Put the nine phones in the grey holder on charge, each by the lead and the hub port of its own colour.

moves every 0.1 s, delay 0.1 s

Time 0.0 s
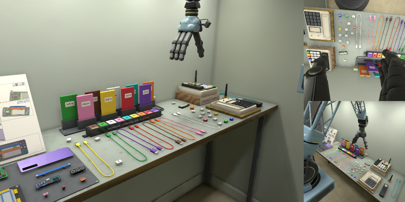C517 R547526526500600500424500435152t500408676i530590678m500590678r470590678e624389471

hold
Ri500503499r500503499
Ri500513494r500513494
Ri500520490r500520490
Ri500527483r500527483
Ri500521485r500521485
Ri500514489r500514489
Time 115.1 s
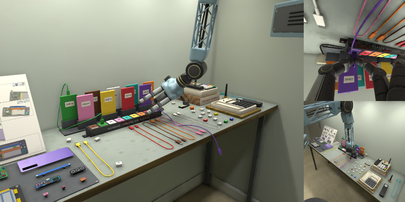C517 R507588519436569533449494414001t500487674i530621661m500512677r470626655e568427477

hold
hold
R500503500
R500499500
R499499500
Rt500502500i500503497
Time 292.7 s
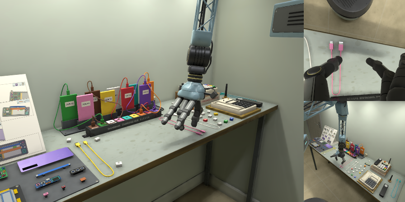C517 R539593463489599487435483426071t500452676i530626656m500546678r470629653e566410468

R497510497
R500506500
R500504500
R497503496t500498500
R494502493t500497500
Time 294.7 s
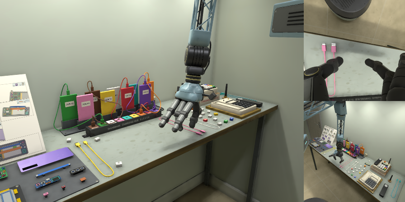C517 R539591460489599488435484426059t500457670i530625656m500540670r470625657e566408467

R530503514507505494500t500507493m500491495
R518514508504503496500t500504498m500490499
R509514505502501497500t500503500m500489500
Rt500503501m500495500
Rt500505502m500495500
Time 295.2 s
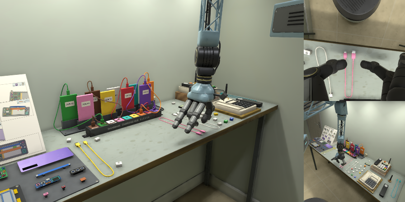C517 R552593467497600496429495430033t500468656i530625657m500525660r470625657e566408467

Rt500506501
Rm500497500
Rt500504500
Rt500504500
R501500500t500501500
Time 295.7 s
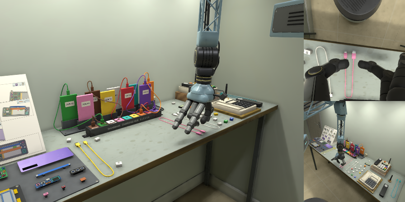C517 R552593466497600497429496429022t500474658i530625657m500519660r470625657e564408466

Rt500502498i500498502m500496498r500499501
Rt500501500i500499500m500499500r500500499
Rt500502499m500498499r500499500
Rt500502500i500501499m500502501r500502498
Ri500503497r500503497
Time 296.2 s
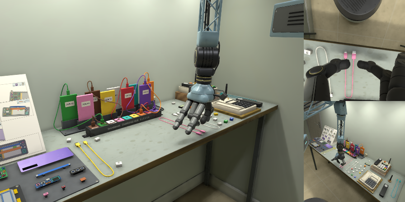C517 R552593466497600497429496429017t500477658i530621660m500517659r470621660e564408466

Ri500503497r500503497
R500502500i500505496r500505496
R500508500500501500500r500503497
R500515500i500505496
R500518500i500503497r500504496
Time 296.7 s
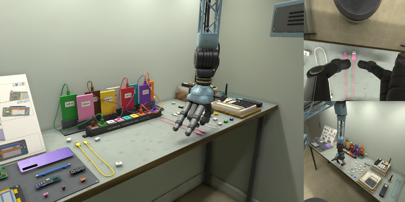C517 R552594466497600497429496430017t500478658i530622659m500519660r470621660e564409466

R500517500i500501499e506517513
R500514500r500505496e507515512
R501511500r500505496e505511509
R500508500e503508506
R499506500r500501499e502506504
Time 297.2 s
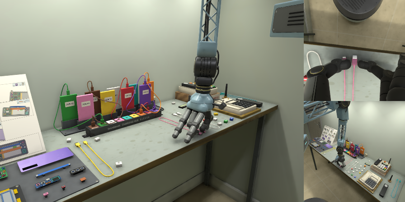C517 R552603467497600497429496430016t500479657i530625657m500519660r470624658e565418471

Rt500498502r500501499e502505504
Rt500497504e502504503
Rr500502498
Rt500496505
Rt500495505
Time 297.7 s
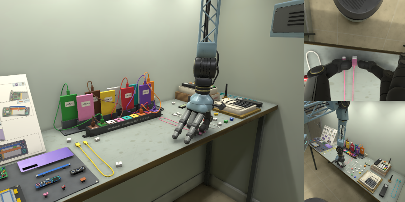C517 R552603467498600498429497430014t500481655i530625657m500519660r470623659e565418471

Rt500499504m500498500r500502498
Rt500502503m500495500
Rt500502502
Rt500502502m500495500
Rt500497502m500498499
Rt500501500i500497503m500493496r500500499
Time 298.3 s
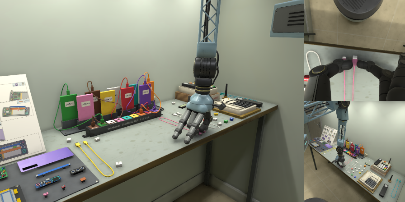C517 R552603467498600498429497430009t500484656i530625657m500516660r470622659e565418471

Rt500504498i500493506m500488493r500496503
Rt500506498i500493506m500487493r500493506
Ri500492506m500486493r500494505
R500500500i500492506r500495503
R501497499i500492506r500496503
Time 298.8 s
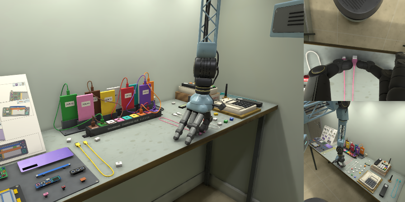C517 R552603467498600498429497430008t500484655i530617663m500515660r470614666e565418471

R502494497i500492505r500497502
R505493494t500507496i500492505
R508495487500500501500t500509495i500494504m500486493e513497509
R511498480500501501500i500493504r500499500
R513501476501501503500
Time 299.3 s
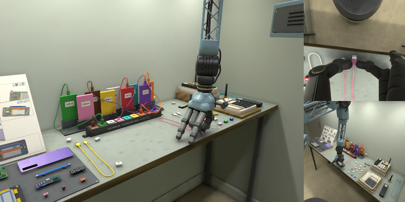C517 R553601465497600497429496430008t500483657i530606671m500514660r470608670e568416473

R514503476503502505500i500498501r500497502e542516532
R513505478503502506500t500509495i500498501r500494503e545524533
R510508481502502506500e540527529
R507511487501501505500i500498501r500497501e530525522
R505510493i500498501m500487493r500496502e519522513
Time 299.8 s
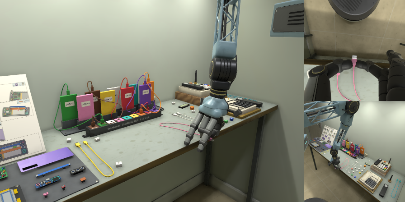C517 R559602453490600501427494432007t500483657i530600674m500514660r470603673e586425487

R503506497e509512506
R501502499e505505503
Re502502501
hold
Ri500499500m500488493r500498501
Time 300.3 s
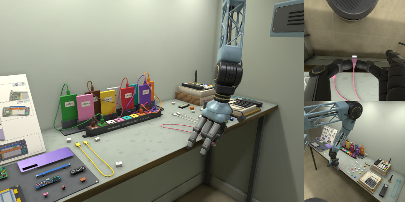C517 R561606450487599502427492432007t500483657i530598675m500514661r470598675e592431491

hold
Rt500508495i500499500
Ri500498501r500499500
Rt500504498m500493497
Rt500501500i500501500m500499500r500501500
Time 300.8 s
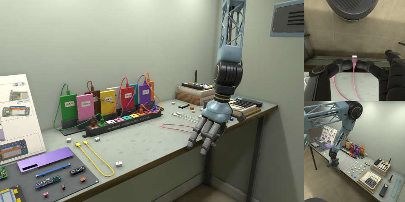C517 R561606450487599502427491432007t500483657i530597676m500514661r470596676e592430491

Rt500499500m500501500r500501500
hold
Rt500498500m500502500
Rt500498500m500502500
Rt500495500m500505500
